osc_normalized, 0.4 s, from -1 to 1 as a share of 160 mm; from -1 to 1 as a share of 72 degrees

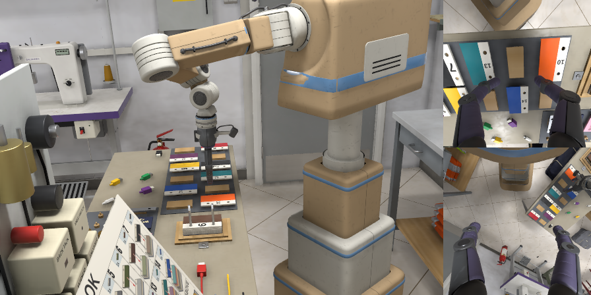R 284 30 528, 0 0 -100, 0 100 0, 126, tips 0 -74 146, 0 74 147. L 178 388 62, 0 1 -100, -81 58 0, 60, tips 0 39 146, 0 -38 146. Base. Camera -803 1058 623, 75 -55 -38, -61 -79 -6

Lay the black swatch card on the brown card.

[0.000, 0.000, 0.000, 0.000, 0.000, 0.000, -1.00, 0.000, 0.000, 0.000, 0.000, 0.000, 0.000, 0.516, -0.462, 0.034, -0.005, 0.001, 0.007, 0.04, 0.000, 0.000, 0.000, 0.000, 0.000, 0.000, 0.000, 0.000, 0.000]
